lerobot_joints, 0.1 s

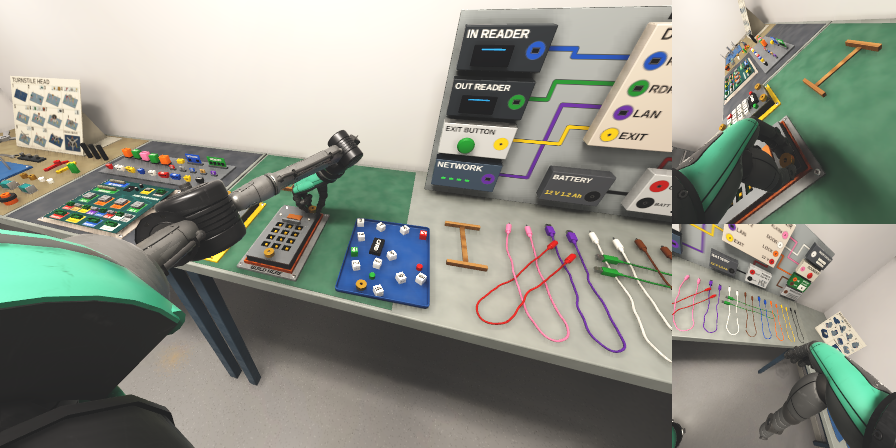R joints 118 106 -67 134 -89 103 -137, 288 -398 362, -1 1 -100, 94 -34 -1, 96, tips 15 -12 123, 21 106 124, 4 106 125, -13 107 122, -28 104 102. L joints 65 38 -57 56 29 -102 108, 576 446 50, 1 0 -100, 17 -99 0, 15, tips 16 -32 124, 24 -61 125, 6 -62 125, -10 -40 64, -21 -39 58. Torso joints 321. Base. Camera 96 47 505, 64 43 -64, 54 -84 -3
{"right_j1.pos": 118.0, "right_j2.pos": 106.2, "right_j3.pos": -67.2, "right_j4.pos": 133.7, "right_j5.pos": -88.9, "right_j6.pos": 103.0, "right_j7.pos": -136.9, "right_grip.pos": 100, "right_thumb_x.pos": 15.0, "right_thumb_y.pos": -12.0, "right_thumb_z.pos": 123.1, "right_index_x.pos": 21.1, "right_index_y.pos": 105.7, "right_index_z.pos": 124.2, "right_middle_x.pos": 4.0, "right_middle_y.pos": 106.3, "right_middle_z.pos": 125.3, "right_ring_x.pos": -12.5, "right_ring_y.pos": 106.7, "right_ring_z.pos": 121.6, "right_little_x.pos": -28.1, "right_little_y.pos": 104.4, "right_little_z.pos": 102.2, "left_j1.pos": 65.4, "left_j2.pos": 37.8, "left_j3.pos": -57.2, "left_j4.pos": 55.7, "left_j5.pos": 29.0, "left_j6.pos": -101.9, "left_j7.pos": 108.0, "left_grip.pos": 15, "left_thumb_x.pos": 16.4, "left_thumb_y.pos": -32.2, "left_thumb_z.pos": 124.1, "left_index_x.pos": 23.6, "left_index_y.pos": -61.3, "left_index_z.pos": 124.9, "left_middle_x.pos": 6.1, "left_middle_y.pos": -62.3, "left_middle_z.pos": 125.2, "left_ring_x.pos": -9.9, "left_ring_y.pos": -40.1, "left_ring_z.pos": 63.7, "left_little_x.pos": -21.0, "left_little_y.pos": -39.3, "left_little_z.pos": 57.6, "t1.pos": 320.6, "forward.pos": 0.0, "left.pos": 0.0, "turn_left.pos": 0.0}

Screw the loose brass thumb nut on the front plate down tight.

{"right_j1.pos": 118.1, "right_j2.pos": 106.2, "right_j3.pos": -67.1, "right_j4.pos": 133.8, "right_j5.pos": -88.9, "right_j6.pos": 103.1, "right_j7.pos": -136.9, "right_grip.pos": 100, "right_thumb_x.pos": 14.9, "right_thumb_y.pos": -12.0, "right_thumb_z.pos": 123.1, "right_index_x.pos": 21.1, "right_index_y.pos": 105.6, "right_index_z.pos": 124.3, "right_middle_x.pos": 3.9, "right_middle_y.pos": 106.3, "right_middle_z.pos": 125.3, "right_ring_x.pos": -12.6, "right_ring_y.pos": 106.7, "right_ring_z.pos": 121.6, "right_little_x.pos": -28.2, "right_little_y.pos": 104.3, "right_little_z.pos": 102.2, "left_j1.pos": 59.8, "left_j2.pos": 48.6, "left_j3.pos": -57.2, "left_j4.pos": 72.7, "left_j5.pos": 31.2, "left_j6.pos": -91.2, "left_j7.pos": 92.4, "left_grip.pos": 0, "left_thumb_x.pos": 17.8, "left_thumb_y.pos": -59.4, "left_thumb_z.pos": 113.3, "left_index_x.pos": 21.6, "left_index_y.pos": -48.3, "left_index_z.pos": 119.9, "left_middle_x.pos": 5.1, "left_middle_y.pos": -48.3, "left_middle_z.pos": 118.2, "left_ring_x.pos": -9.9, "left_ring_y.pos": -40.1, "left_ring_z.pos": 60.7, "left_little_x.pos": -20.4, "left_little_y.pos": -39.7, "left_little_z.pos": 55.8, "t1.pos": 320.6, "forward.pos": 0.0, "left.pos": 0.0, "turn_left.pos": 0.0}
